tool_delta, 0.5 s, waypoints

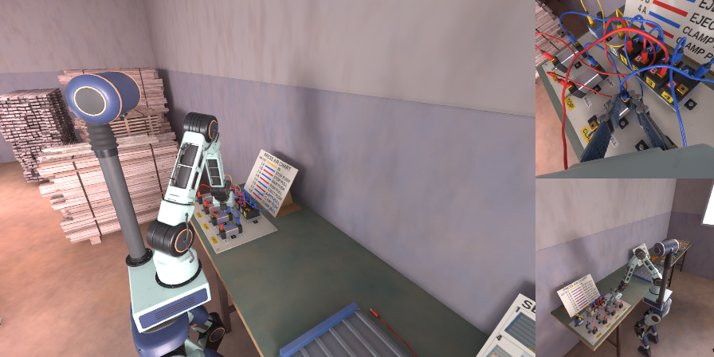R -228 732 1152, -2 77 64, 100 0 3, 21. Base. Camera 818, -1 43 90, 100 2 0

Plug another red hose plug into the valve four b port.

R534502436493477510500 B500499500
